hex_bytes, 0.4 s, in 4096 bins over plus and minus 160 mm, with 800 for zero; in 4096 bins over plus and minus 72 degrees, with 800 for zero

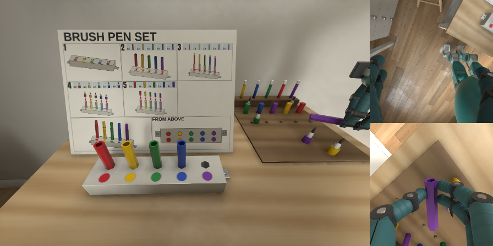R 411 193 272, 10 99 -2, -58 4 -81, 13, tips 0 -15 145, 12 15 146, -12 15 147. L -410 -140 -45, 1 100 0, 91 -1 41, 126, tips 0 75 145, 12 -74 147, -12 -74 147. Base. Head -24 37. Camera 278, 0 60 80, 100 0 0

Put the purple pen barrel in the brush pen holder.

6D59B673075E8F9B59FFF800800800800800800800800800800800800800800800000800800800800800800800800800800800800800800
